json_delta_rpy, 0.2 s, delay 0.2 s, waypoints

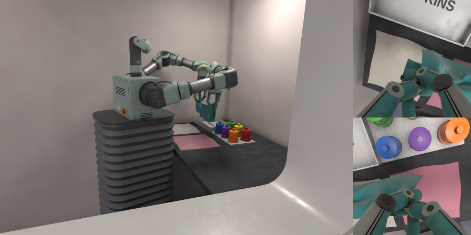R 527 -79 1089, 9 -2 -100, -83 -56 -7, 16, tips 0 7 142, -23 -7 130, -13 10 141. L 562 144 1089, 4 16 -99, 57 -81 -11, 9, tips 0 -1 142, -21 12 129, -6 -11 141. Base. Camera -479 -1257 1396, 50 83 -24, 86 -52 1

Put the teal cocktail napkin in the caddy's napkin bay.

{"right": {"position": {"x": 31.0, "y": 51.3, "z": 0.0}, "rotation": {"roll": 0.5, "pitch": -2.6, "yaw": 5.6}, "thumb": {"thumb_x": 0.0, "thumb_y": 10.8, "thumb_z": -8.5}, "index": {"index_x": 2.0, "index_y": -5.0, "index_z": -0.2}, "middle": {"middle_x": 10.0, "middle_y": -8.1, "middle_z": -6.0}}, "left": {"position": {"x": 31.0, "y": 51.3, "z": 0.0}, "rotation": {"roll": 4.1, "pitch": 0.3, "yaw": -5.7}, "grip": 0.09, "thumb": {"thumb_x": 0.0, "thumb_y": -10.9, "thumb_z": -7.6}, "index": {"index_x": 0.3, "index_y": -0.2, "index_z": 1.3}, "middle": {"middle_x": 10.5, "middle_y": 13.4, "middle_z": -8.8}}, "base": {"forward": 0.0, "left": 0.1, "turn_left": 0.0}}
